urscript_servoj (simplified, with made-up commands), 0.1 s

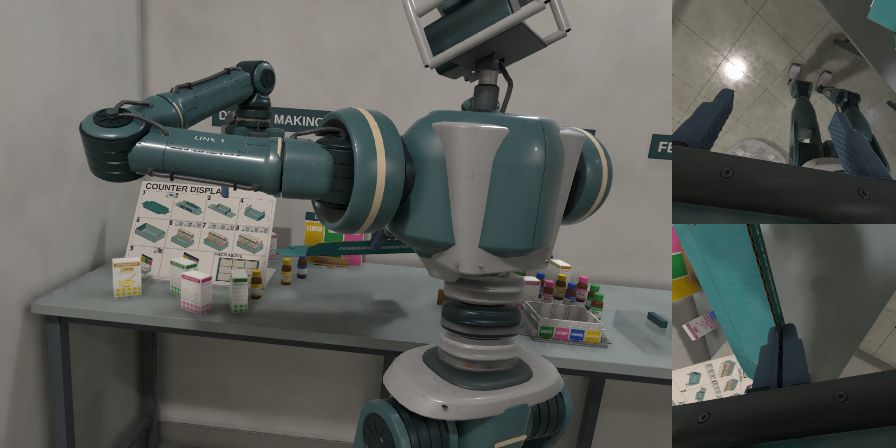R joints 112 11 -115 130 -117 80 39, 372 -28 206, 58 -4 -81, -81 7 -58, 1. L joints 94 72 -65 127 110 -112 60, 318 288 343, 0 -1 -100, 0 -100 1, 90. Torso joints 489. Base. Camera -551 519 482, 88 -42 -21, -42 -91 7
right: servoj([1.9533, 0.1858, -2.0065, 2.2737, -2.0432, 1.4043, 0.6830])
right: rq_move(252)
left: servoj([1.6454, 1.2497, -1.1274, 2.2197, 1.9257, -1.9554, 1.0476])
left: rq_move(46)
set_torso([0.489])
set_base([0.000, 0.000, 0.0000])

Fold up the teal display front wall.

right: servoj([1.8736, 0.1953, -2.0818, 2.2369, -2.1313, 1.3407, 0.6487])
right: rq_move(255)
left: servoj([1.6451, 1.2481, -1.1279, 2.2185, 1.9250, -1.9557, 1.0478])
set_base([0.000, 0.000, -0.0001])
